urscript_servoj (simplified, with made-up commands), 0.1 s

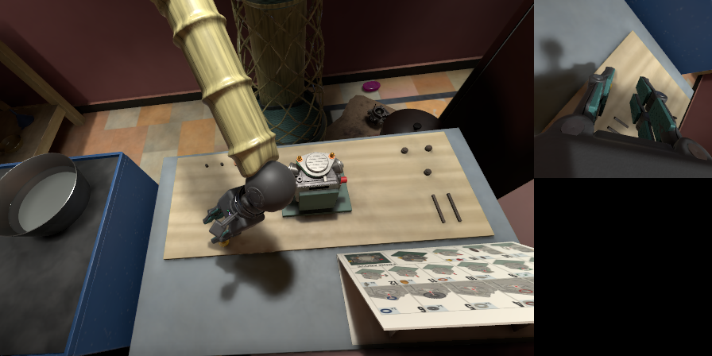R joints 104 2 21 58 117 72 104, 950 -243 106, -2 -60 -80, -90 -34 28, 37. Torso joints 744. Camera 1148 -88 670, -48 -5 -87, 9 99 -10
servoj([1.8219, 0.0410, 0.3641, 1.0070, 2.0435, 1.2484, 1.8069])
rq_move(171)
set_torso([0.744])

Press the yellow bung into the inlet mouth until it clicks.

servoj([1.7815, 0.0028, 0.3100, 0.9463, 2.0452, 1.2671, 2.0500])
